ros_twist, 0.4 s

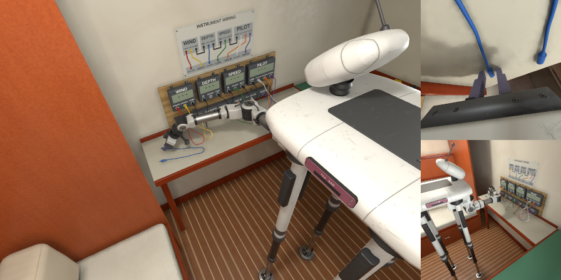R 798 468 818, 31 53 -79, -87 50 0, 24. Base. Camera -185 524 1705, 69 -24 -68, -42 -90 -11

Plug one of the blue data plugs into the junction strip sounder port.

twist: {linear: {x: 0.004, y: 0.005, z: -0.007}, angular: {x: 0.00, y: 0.00, z: 0.00}}
gripper: {position: 0.000}
cmd_vel: {linear: {x: 0.000, y: 0.000}, angular: {z: 0.000}}
